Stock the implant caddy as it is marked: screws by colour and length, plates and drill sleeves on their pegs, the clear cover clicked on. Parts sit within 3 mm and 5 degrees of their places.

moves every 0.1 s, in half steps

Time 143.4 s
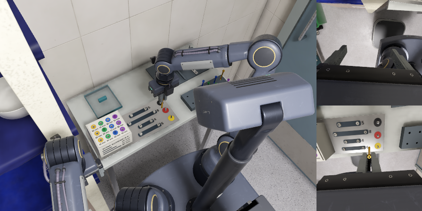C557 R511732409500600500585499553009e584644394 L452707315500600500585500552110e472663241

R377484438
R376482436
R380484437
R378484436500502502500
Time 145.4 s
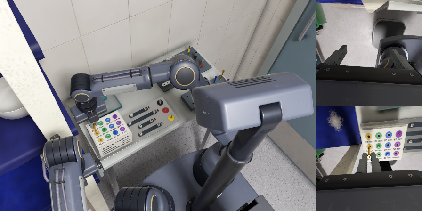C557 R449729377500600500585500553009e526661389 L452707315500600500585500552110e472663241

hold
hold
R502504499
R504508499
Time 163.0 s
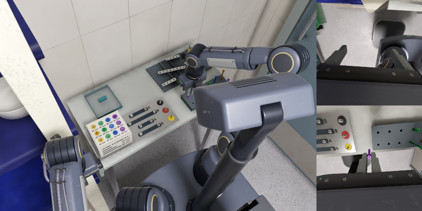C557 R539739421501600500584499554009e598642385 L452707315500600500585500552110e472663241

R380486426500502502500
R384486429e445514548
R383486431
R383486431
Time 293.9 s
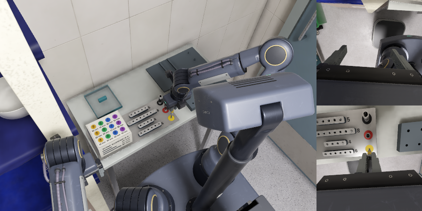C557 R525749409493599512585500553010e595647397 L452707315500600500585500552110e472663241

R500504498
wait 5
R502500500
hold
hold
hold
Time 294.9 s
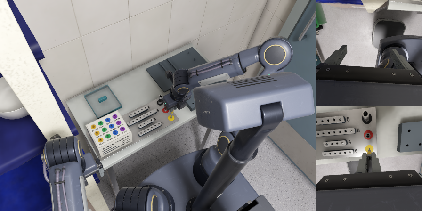C557 R525749410493599512585500553010e594647398 L452707315500600500585500552110e472663241

R500502500
R500506500
R500514500
R502520500
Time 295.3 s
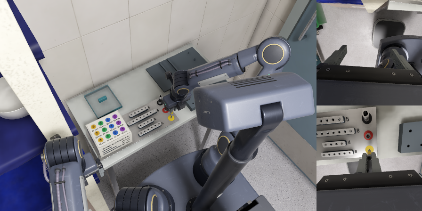C557 R525751410493599512585500553010e594648399 L452707315500600500585500552110e472663241

R502526500
R500530498
R500528500
R502522500
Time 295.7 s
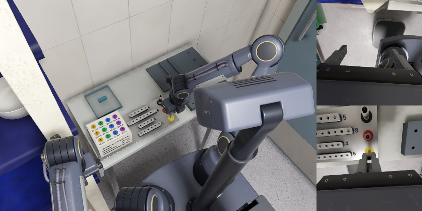C557 R525757410493599512585500553010e591650403 L452707315500600500585500552110e472663241

R502512500
hold
hold
R500502500500500500516
hold
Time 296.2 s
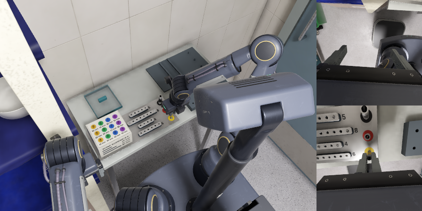C557 R525758410493599512585500553012e590651404 L452707315500600500585500552110e472663241

hold
hold
R502496499
R502484499
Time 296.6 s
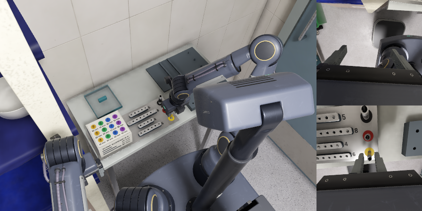C557 R525758410493599512585500553026e590651404 L452707315500600500585500552110e472663241

R500472500
R487460503500504500500
R474454506498510501503
R450466512495526503500e477510519
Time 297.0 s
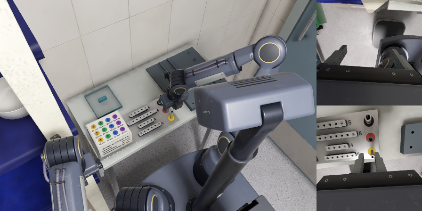C557 R521750411493599512588501548026e591649401 L452707315500600500585500552110e472663241

R428482517493540502500
R414498522493548502500
R408504522493552502500
R408508522493556502500
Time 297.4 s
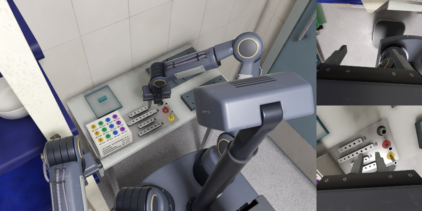C557 R503750415495600508599504514029e578654409 L452707315500600500585500552110e472663241

R408508522493556502500
R407506524495554503500
R405506523495554503500e416540516
R408506522495554503500
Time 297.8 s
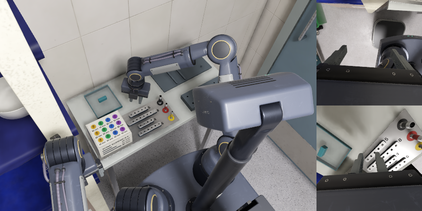C557 R483751420497600505597504474029e559661414 L452707315500600500585500552110e472663241

R410506523494554500500
R408504522496556501500
R410506523496554501500
R408506522496554501500
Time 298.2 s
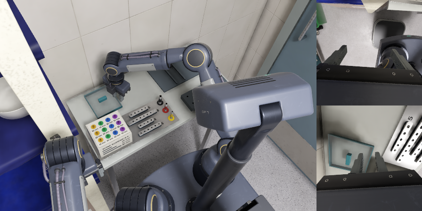C557 R463753425499600502579502438029e541671413 L452707315500600500585500552110e472663241

R412506523496550499500
R423506520498544500500
R440510516498536500500
R460514511500522502500
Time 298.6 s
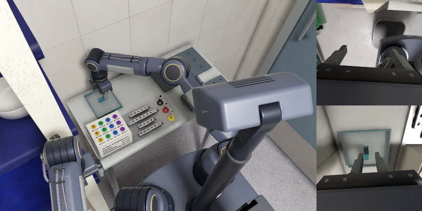C557 R448755429501600499557499418029e524683408 L452707315500600500585500552110e472663241

R480516507
R493508504
R500502502
hold
R504498499500500500500
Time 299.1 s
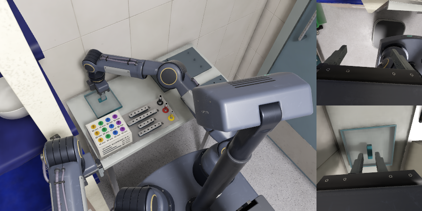C557 R446757430500600500556500417029e520687407 L452707315500600500585500552110e472663241

R504500499
R504512499
R506524501
R506530501e501516511
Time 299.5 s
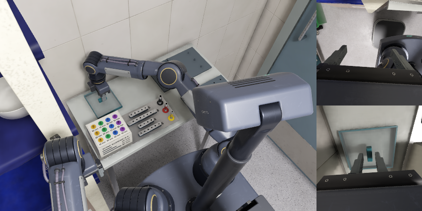C557 R447761430500600500556500417029e520688407 L452707315500600500585500552110e472663241

R504530501
R502522499
R502512499
hold
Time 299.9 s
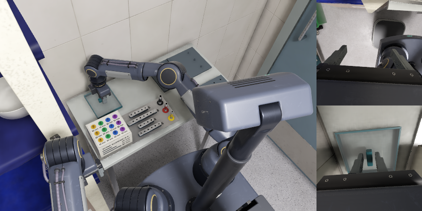C557 R447765430500600500556500417029e520690409 L452707315500600500585500552110e472663241

hold
R502498499500500500471
hold
hold
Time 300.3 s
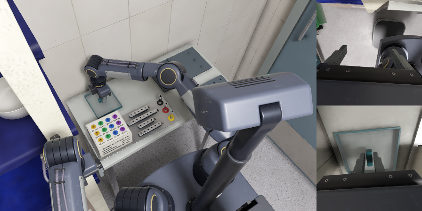C557 R447765430500600500556500417014e520690409 L452707315500600500585500552110e472663241

hold
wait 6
R504496499
hold
hold
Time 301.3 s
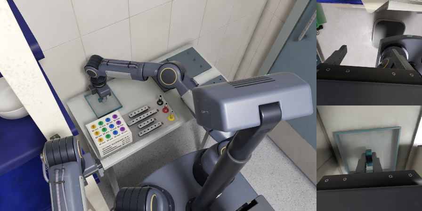C557 R447765430500600500556500417013e521690409 L452707315500600500585500552110e472663241

hold
R502484499
R502464499
R502432499
R502408499
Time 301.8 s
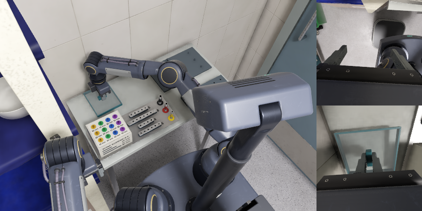C557 R447758430500600500556500417013e521687408 L452707315500600500585500552110e472663241

R504396491500494500500
R509408480500488500500
R512432468500476500500
R514458462500466500500e521470499
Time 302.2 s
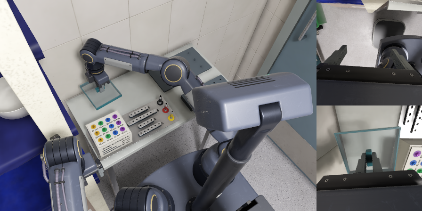C557 R448739426500600500563500422013e523679404 L452707315500600500585500552110e472663241

R514478454500456500500
R517486449500450500500
R518492445500448500500
R519494443500446500500
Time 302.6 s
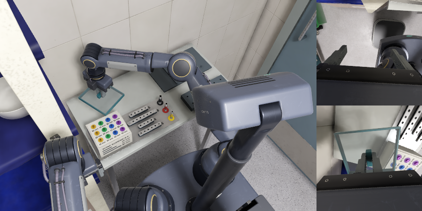C557 R451736416500600500586500449013e528672404 L452707315500600500585500552110e472663241

R518496445500446500500
R518496445500444500500
R518496445498444500500e516490504
R519496443498446500500e514492503
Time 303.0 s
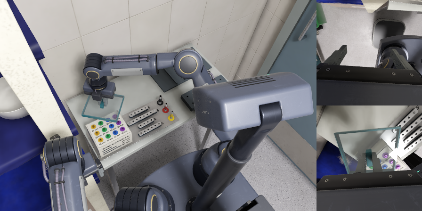C557 R454736404500600500599500487013e532668404 L452707315500600500585500552110e472663241

R518498445500446500500e510492501
R517496442500446500500
R518496445500446500500
R518498445500448500500
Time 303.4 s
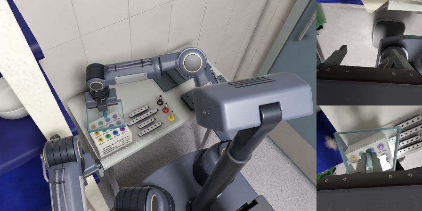C557 R457736392500600500596500526013e534666404 L452707315500600500585500552110e472663241

R516502453500454500500
R514504462498464500500
R511508474498478500500
R508512484500490500500
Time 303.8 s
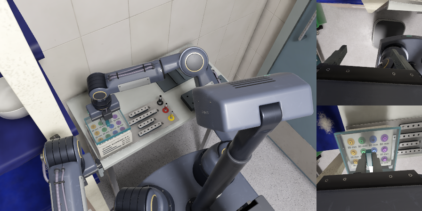C557 R459737384500600500586500551013e534666403 L452707315500600500585500552110e472663241

R504508491
R503502497
hold
hold
R502504500
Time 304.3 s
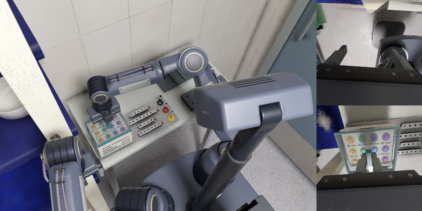C557 R460738383500600500585500552013e534666403 L452707315500600500585500552110e472663241

R501512502
R501514502
R504512501e498508508
R504510499e498508508
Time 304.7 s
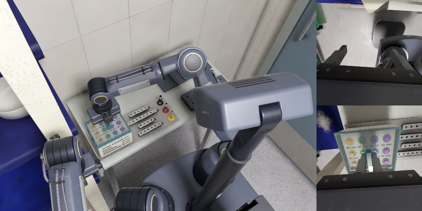C557 R459741384500600500585500552013e534667404 L452707315500600500585500552110e472663241

R502508499
R502508499
R502512499
R502514499
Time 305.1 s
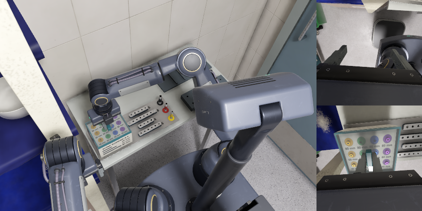C557 R459743383500600500585500552013e533668404 L452707315500600500585500552110e472663241

R502520499
R502526499
R502530500
hold
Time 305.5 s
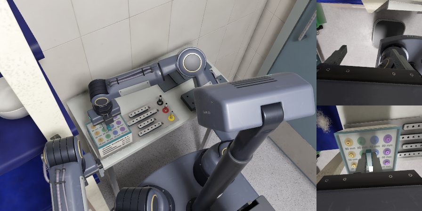C557 R459743383500600500585500552013e533668404 L452707315500600500585500552110e472662241

hold
hold
R504518501
R504510501
R504504499
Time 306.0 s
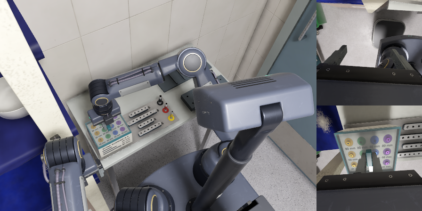C557 R459743383500600500585500552013e533668404 L452707315500600500585500552110e472663241

R504500499
R502496499
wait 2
R502496500500500500515
hold
